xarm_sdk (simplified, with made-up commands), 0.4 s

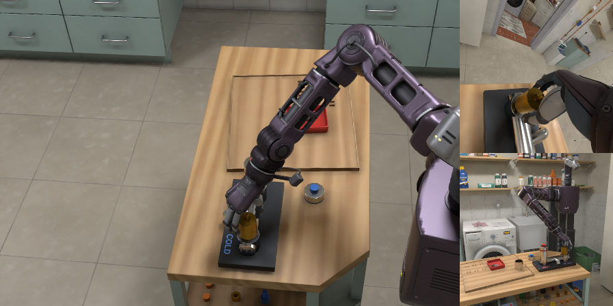R 476 -153 106, 0 -1 -100, 54 84 0, 50, tips 12 7 105, 20 70 105, 5 70 105, -8 34 56, -18 33 50. Base. Camera 118 745 1319, 27 -64 -72, -94 -34 -6
arm.set_servo_cartesian([475.5, -152.8, 106.1, -179.8, 0.2, 147.3])
arm.set_gripper_position(529)
arm.move_thumb(12.4, 7.5, 104.7)
arm.move_index(20.3, 70.3, 105.1)
arm.move_middle(4.9, 70.2, 105.3)
arm.move_ring(-8.3, 33.9, 55.6)
arm.move_little(-18.1, 33.2, 49.7)
base.move(0.0, 0.0, 0.0)

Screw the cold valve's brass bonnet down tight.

arm.set_servo_cartesian([473.8, -152.7, 105.5, -179.8, 0.0, 165.5])
arm.set_gripper_position(530)
arm.move_thumb(12.4, 7.6, 104.7)
arm.move_index(20.2, 69.9, 105.1)
arm.move_middle(4.8, 70.4, 105.3)
arm.move_ring(-8.3, 33.1, 54.9)
arm.move_little(-17.5, 33.5, 49.3)
base.move(0.0, -0.1, 0.0)
